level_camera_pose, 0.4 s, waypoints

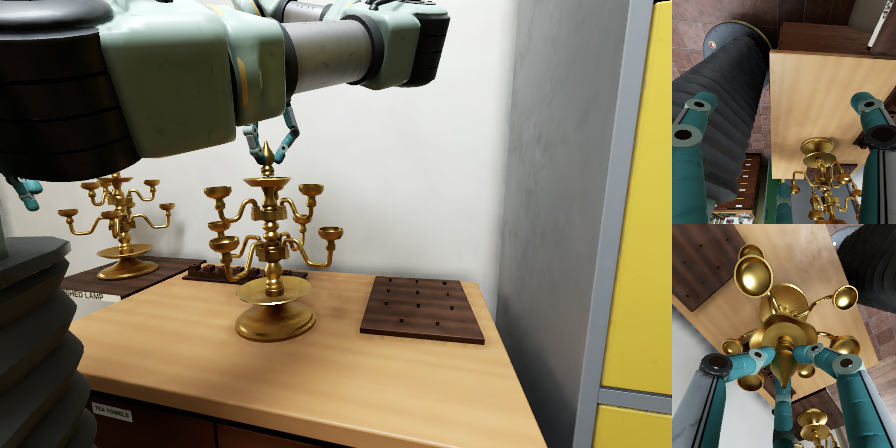R -124 -20 586, 0 100 0, -98 0 -21, 22, tips 0 -19 146, 17 9 146, -17 9 146. L -553 45 521, 30 95 -7, -28 15 95, 142, tips 0 82 147, 71 -41 147, -71 -41 147. Base. Camera 1198, 0 18 98, 100 2 0
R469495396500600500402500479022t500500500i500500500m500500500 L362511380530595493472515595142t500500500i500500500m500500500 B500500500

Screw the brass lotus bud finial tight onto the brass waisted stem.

R469495397500600500436500577007t500516492i478489487m522488486
